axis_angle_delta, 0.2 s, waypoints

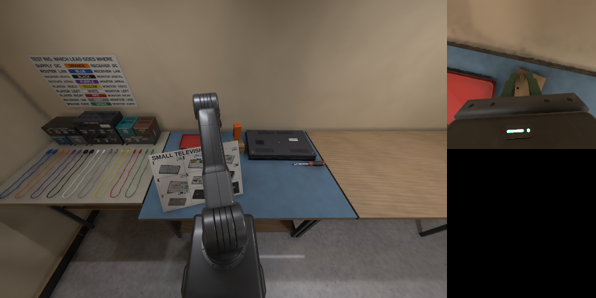R 831 83 28, 33 10 -94, 29 -96 0, 25. Base. Head 0 45. Camera -85 1 757, 71 0 -71, 0 -100 0

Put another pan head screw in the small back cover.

position: 0.0 0.0 0.0; rotation: 0.21 -0.98 -0.04 0.1; gripper: 0.0
base: 0.0 0.0 0.0
